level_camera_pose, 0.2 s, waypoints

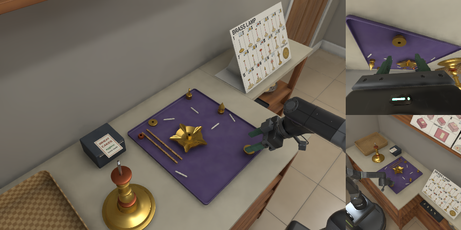R 288 758 599, -58 79 22, -36 0 -93, 64. Base. Camera 835, 1 72 69, 100 -1 0
R572689400442579522464500407064 B500500500

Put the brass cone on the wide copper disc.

R574691401443579522464500407064
